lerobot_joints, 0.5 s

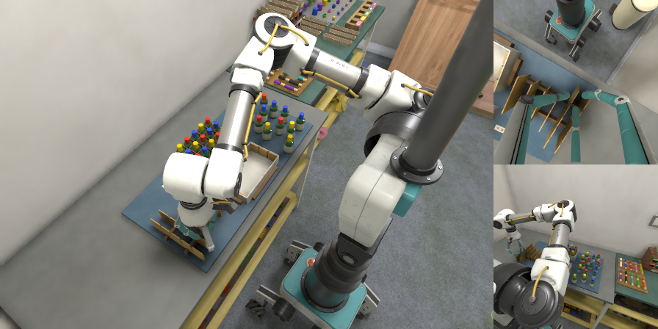R joints 114 -13 -96 106 105 -76 21, 334 271 917, 0 0 -100, -9 100 0, 29, tips 0 -21 200, 18 10 200, -18 10 200. Torso joints 287. Base. Camera 45 449 1666, 38 -47 -80, -78 -62 0
{"j1.pos": 114.0, "j2.pos": -13.2, "j3.pos": -95.9, "j4.pos": 106.0, "j5.pos": 105.1, "j6.pos": -75.6, "j7.pos": 20.9, "grip.pos": 17, "thumb_x.pos": 0.0, "thumb_y.pos": -21.0, "thumb_z.pos": 199.8, "index_x.pos": 18.2, "index_y.pos": 10.4, "index_z.pos": 199.9, "middle_x.pos": -18.2, "middle_y.pos": 10.4, "middle_z.pos": 199.9, "t1.pos": 286.5, "forward.pos": 0.0, "left.pos": 0.0, "turn_left.pos": 0.0}

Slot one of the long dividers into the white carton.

{"j1.pos": 113.6, "j2.pos": -13.4, "j3.pos": -96.4, "j4.pos": 106.2, "j5.pos": 104.5, "j6.pos": -75.1, "j7.pos": 21.2, "grip.pos": 13, "thumb_x.pos": 0.0, "thumb_y.pos": -17.7, "thumb_z.pos": 199.8, "index_x.pos": 15.9, "index_y.pos": 9.3, "index_z.pos": 199.8, "middle_x.pos": -15.9, "middle_y.pos": 9.3, "middle_z.pos": 199.8, "t1.pos": 286.6, "forward.pos": 0.0, "left.pos": 0.2, "turn_left.pos": 0.0}
